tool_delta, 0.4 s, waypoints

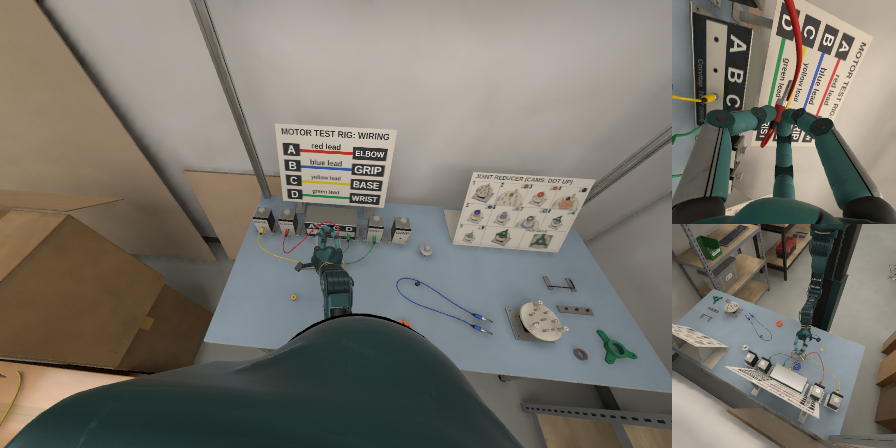R -35 625 427, -6 11 99, 27 -95 12, 4, tips 0 -20 150, 5 3 154, -5 3 154. Base. Camera 811, 0 81 59, 100 0 0

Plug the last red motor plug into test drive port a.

R476526486498515442530t500522488i464479465m538478464 B500500500
